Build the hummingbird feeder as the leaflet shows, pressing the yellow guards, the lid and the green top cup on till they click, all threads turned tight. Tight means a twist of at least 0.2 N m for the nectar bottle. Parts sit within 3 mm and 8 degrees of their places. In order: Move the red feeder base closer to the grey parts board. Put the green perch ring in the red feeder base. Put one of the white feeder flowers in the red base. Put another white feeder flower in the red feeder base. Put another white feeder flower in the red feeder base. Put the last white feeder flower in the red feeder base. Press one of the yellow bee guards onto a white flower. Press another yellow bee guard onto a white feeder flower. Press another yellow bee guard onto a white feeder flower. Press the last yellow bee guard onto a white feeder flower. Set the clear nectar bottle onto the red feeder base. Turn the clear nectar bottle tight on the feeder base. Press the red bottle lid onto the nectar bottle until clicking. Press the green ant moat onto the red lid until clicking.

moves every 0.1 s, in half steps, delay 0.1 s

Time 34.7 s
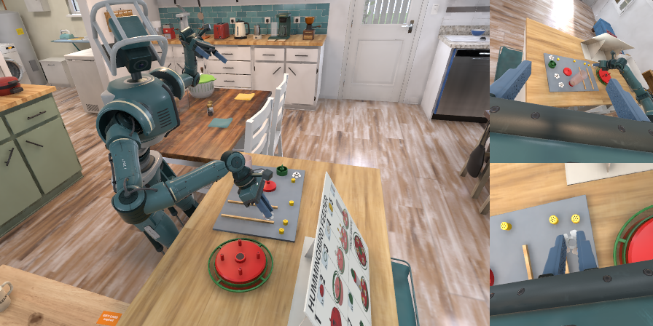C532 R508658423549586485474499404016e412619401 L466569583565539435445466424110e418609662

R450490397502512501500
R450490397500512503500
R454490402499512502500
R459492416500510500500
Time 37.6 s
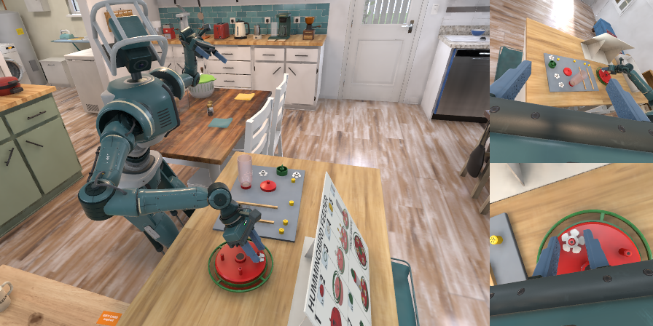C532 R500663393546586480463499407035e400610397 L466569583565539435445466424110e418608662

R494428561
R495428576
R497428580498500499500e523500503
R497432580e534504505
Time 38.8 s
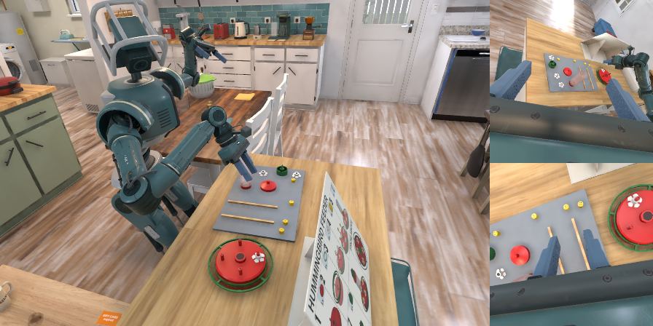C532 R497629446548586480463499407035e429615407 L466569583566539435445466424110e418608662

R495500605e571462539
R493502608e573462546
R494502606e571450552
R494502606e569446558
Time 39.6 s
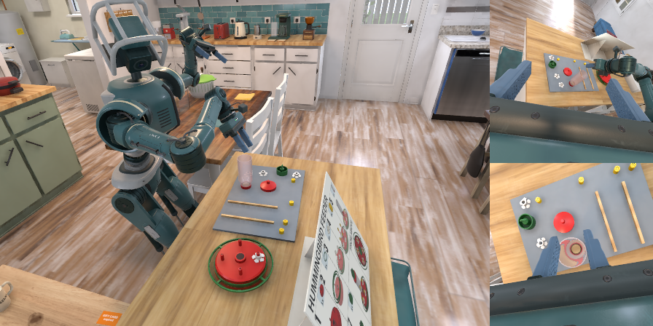C532 R496629492549585480463499407035e458592432 L466569583566539435445466424110e418608662

R494536591e535448580
R496566568e527488563
R498590539e520532540
R498604516500498500500e513556523
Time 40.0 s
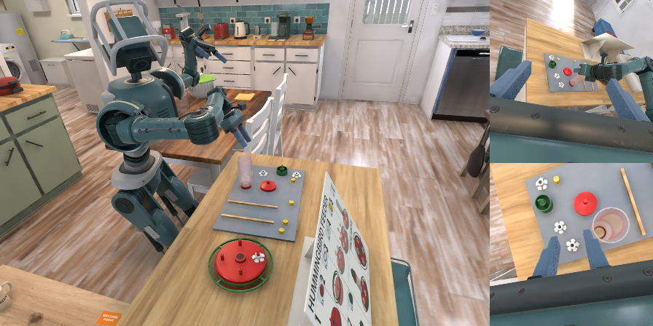C532 R495640509549585479463499407035e464589446 L465569584566539435445466424110e418608662

R499602504e507554510
R499590502
R499570502
R499540502
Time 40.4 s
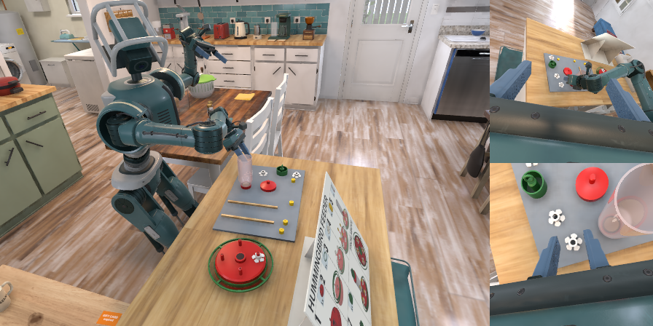C532 R495660510549585479464498407035e465599448 L466569583565539435445466424110e418608662

R500514500
hold
hold
hold
R503518502501500498500
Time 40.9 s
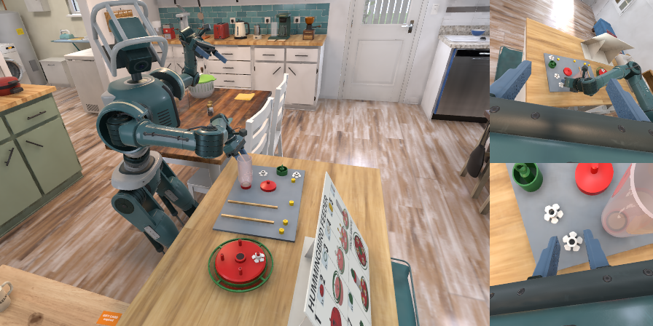C532 R495663510549585479464498407035e465601448 L466569583565539435445466424110e418608662

R506538505
R504546505501500498500
R500538503
R499522502
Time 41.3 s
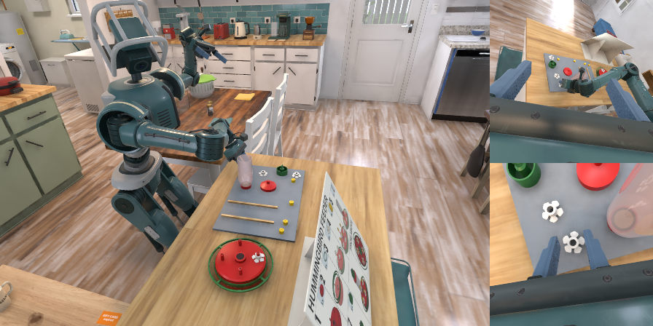C532 R496671511550584480464499407035e465605449 L466569583565539435445466424110e418608662

hold
R500502500
R500500500500500500465
hold
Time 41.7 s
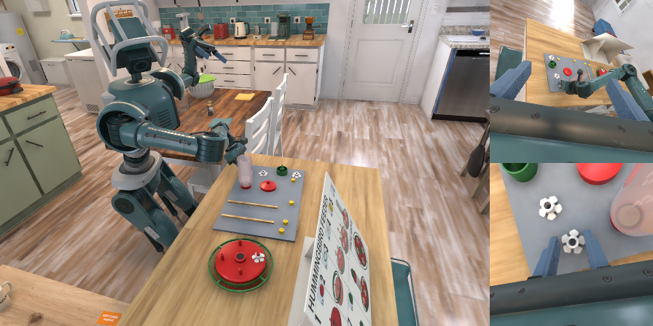C532 R496672511551584480464500407035e465606449 L466569583565539435445466424110e418608662

hold
hold
hold
hold
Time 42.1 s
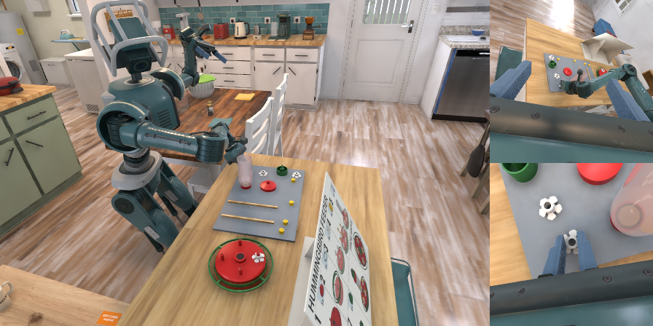C532 R496672511551584480464500407016e465606449 L466569583565539435445466424110e418608662

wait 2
R500470500
R501438498
R510410497e500442490
R521400496498500499500
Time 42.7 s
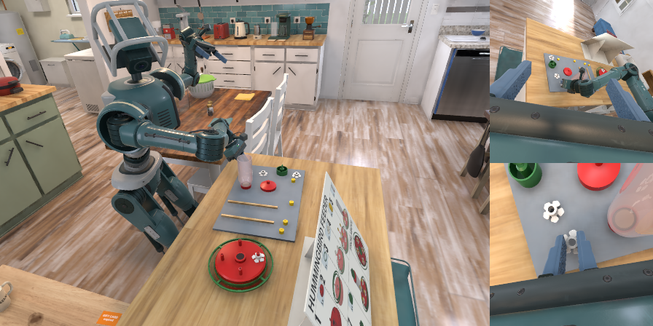C532 R496664511550584480464500407016e465599448 L466569583565539435445466424110e418608662

R542404494
R563414487500502500500
R568422467500504500500
R556436442498504499500
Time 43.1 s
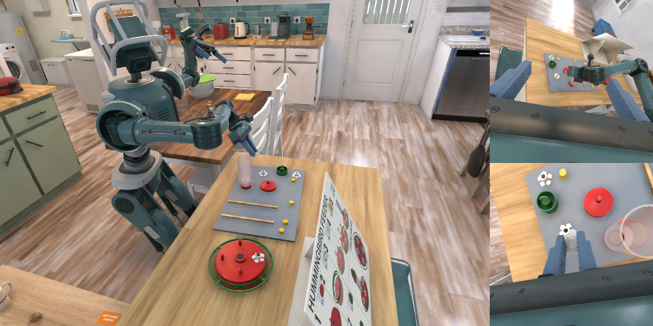C532 R506644509550584480463500407016e464589445 L466569583565539435445466424110e418608662

R529462416498504499500
R503484397500504500500
R489496389
R487498389500504500500
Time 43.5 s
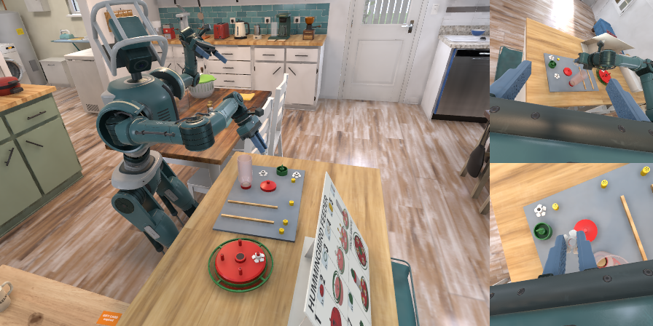C532 R511637490550584478461499408016e455588429 L466569583565539435445466424110e418609662

R484500389e432500418
R485500391e425498423
R485500388498504499500
R484502389
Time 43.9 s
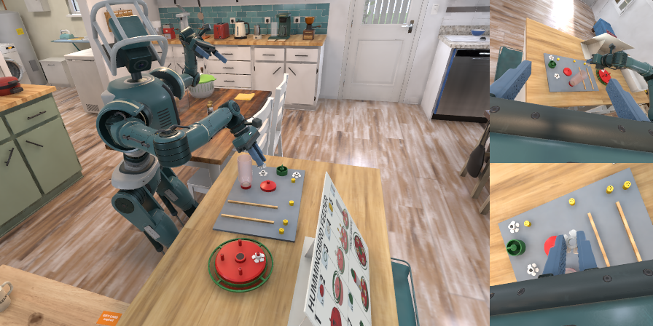C532 R507636466550584477459499409016e439589412 L466569583565539435445466424110e418609662

R483502391500504500500
R480506391
R470516394499504502500
R461526400
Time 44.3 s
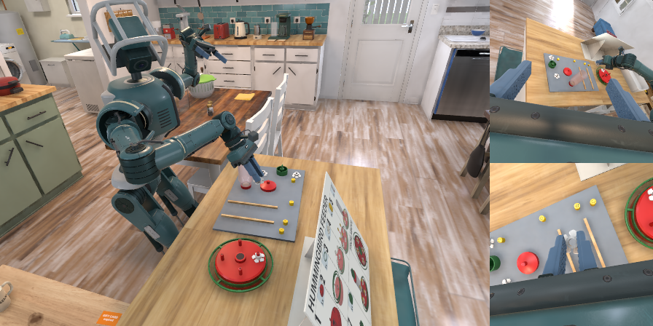C532 R503638442549584476457499410016e421592401 L466569583565539435445466424110e418609662

R453538406500504500500
R446546413500504500500
R441550419498504499500
R443548424
